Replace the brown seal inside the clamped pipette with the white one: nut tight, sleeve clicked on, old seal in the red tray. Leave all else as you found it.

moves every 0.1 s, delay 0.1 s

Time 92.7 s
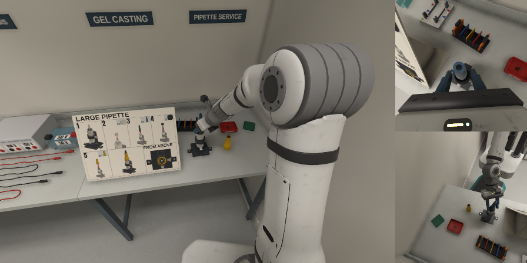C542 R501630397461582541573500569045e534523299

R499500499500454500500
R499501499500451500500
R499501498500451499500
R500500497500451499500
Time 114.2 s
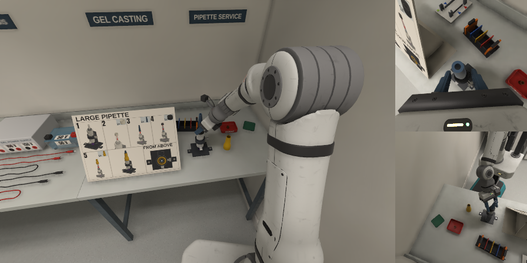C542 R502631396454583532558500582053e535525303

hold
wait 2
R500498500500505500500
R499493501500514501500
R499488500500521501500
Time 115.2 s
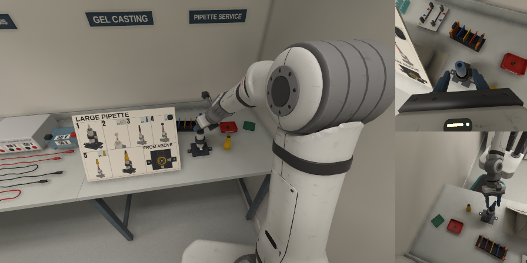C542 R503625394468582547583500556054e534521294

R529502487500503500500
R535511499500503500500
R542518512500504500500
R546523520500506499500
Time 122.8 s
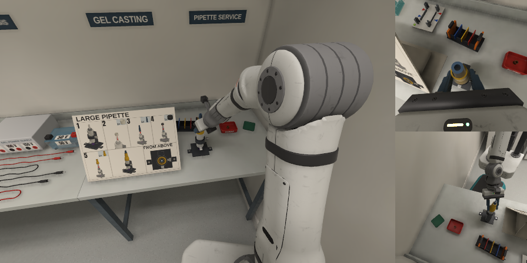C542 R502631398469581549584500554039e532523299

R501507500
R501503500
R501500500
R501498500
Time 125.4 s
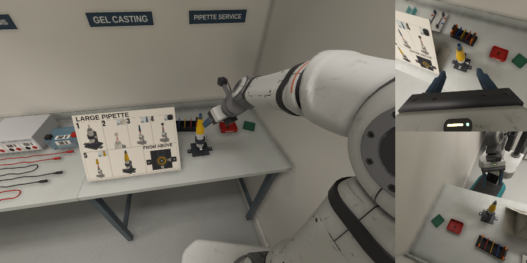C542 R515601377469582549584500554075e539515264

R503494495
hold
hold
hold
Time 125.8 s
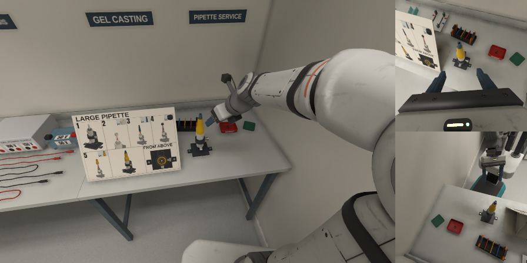C542 R517598374469582548584500554075e539515259

hold
hold
hold
hold
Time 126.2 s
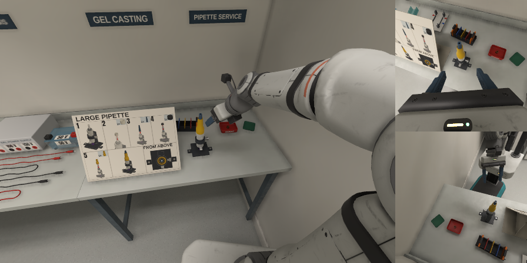C542 R517598374469582548584500554075e539515259

hold
hold
hold
hold
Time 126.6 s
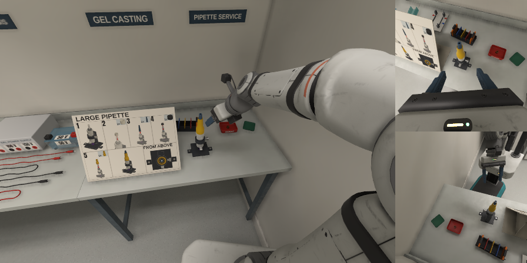C542 R517598374469582548584500554075e539515259

done
